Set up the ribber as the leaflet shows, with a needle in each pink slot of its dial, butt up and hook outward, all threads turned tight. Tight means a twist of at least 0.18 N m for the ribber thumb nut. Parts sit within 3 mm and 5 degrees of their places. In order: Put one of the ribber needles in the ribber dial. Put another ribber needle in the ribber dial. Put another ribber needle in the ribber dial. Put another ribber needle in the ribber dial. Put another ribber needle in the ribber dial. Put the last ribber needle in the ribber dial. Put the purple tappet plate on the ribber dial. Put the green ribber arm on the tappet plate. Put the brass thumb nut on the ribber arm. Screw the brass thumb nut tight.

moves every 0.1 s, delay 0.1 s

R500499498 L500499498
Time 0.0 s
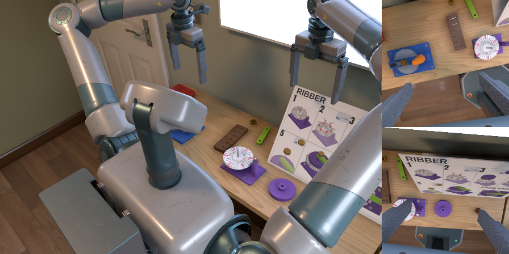C540 R571653458500600500563500423128e586600375 L480653503500600500563500423128e395595497

hold
L500498498
Re497505503 Le503503499
R499498499e496507503 Le503506498
Re494510503 Le503509497
Re493510503 L499498499e503509496
Re493512503 Le504511495
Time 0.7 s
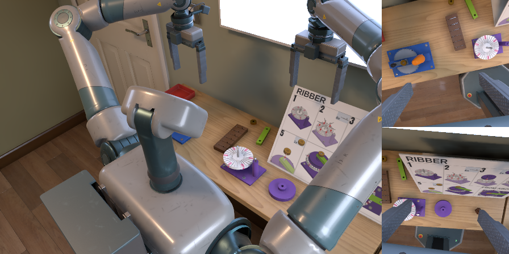C540 R571653458500600500563500423128e584603376 L480653503500600500563500423128e396597496

Re492514504 Le505512495
Re491515504 Le505513494
R500499498e490516505 Le506513494
Re489516505 Le506514494
Re488516506 Le506514494
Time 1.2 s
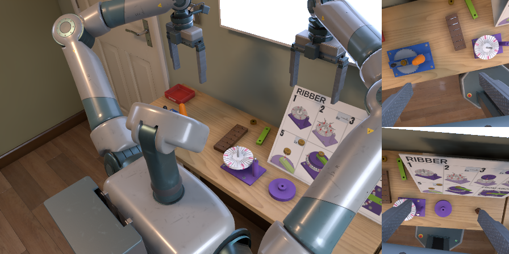C540 R571653458500600500563500423128e580608377 L480653503500600500563500423128e397603493

Re488516506 Le507514494
Re488516506 Le507514494
Re488516507 Le507514494
Re487517507 Le507514494
Re487517508 L500499498e508514493
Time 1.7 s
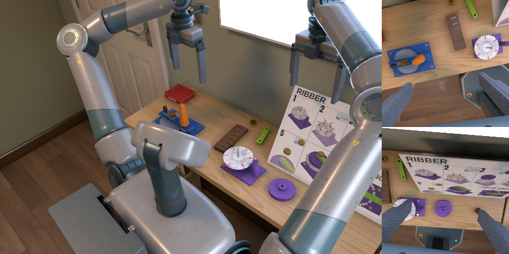C540 R571653458500600500563500423128e575615379 L480653503500600500563500423128e399609490

R500500498e486517508 Le508514493
Re486515508 Le507513494
Re489513507 Le507511496
R499500498e492510506 Le505508497
Re494508505 L500500499
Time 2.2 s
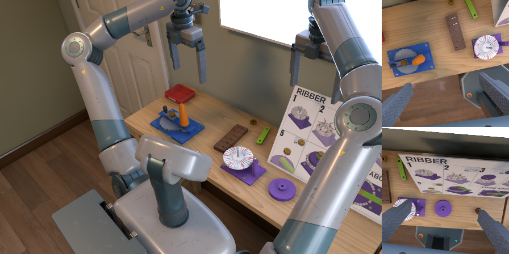C540 R571653458500600500563500423128e570621381 L480653503500600500563500423128e401615488

hold
hold
hold
R500500498 L500500498500499500493
R500502495 L501503497500497500500
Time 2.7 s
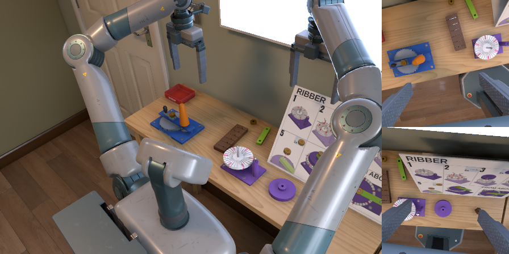C540 R571653458500600500563500423128e569622381 L480653503500600500563500423127e402615487

R500504490e506497489 L503508497500493500486
R500507482e510493478 L506514496501487500500
R501510473e514490468 L508521495501482500475
R501515464e520493460 L511530494500475500500
R500518459 L514539493500469500474
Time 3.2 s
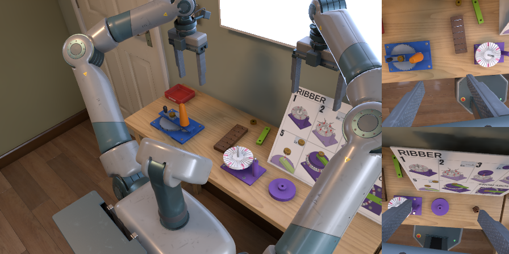C540 R571657450501600500563500423128e575618370 L482661502500600500578500438082e402615487

R500521455 L516544493500464500500
R500521452 L517546492500462500473
R500521452 L517545492500461499500
R500520454e521506456 L517545492500461499484e514501507
R500518459 L517544492500461499500e516504510
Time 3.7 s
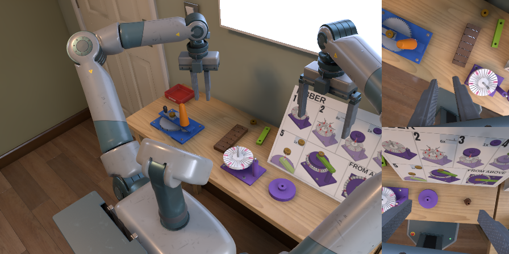C540 R572666430501600500563500423128e587620349 L490681500499600500600501491013e406613487

R500515466 L517545492500461499500e519509516
R500511474 L517546492500462499500e520512518
R500507482 L517547492500462499500e522513518
R499503490 L516550493500463499500e524515518
R499501495 L515551493500465499500e525514517
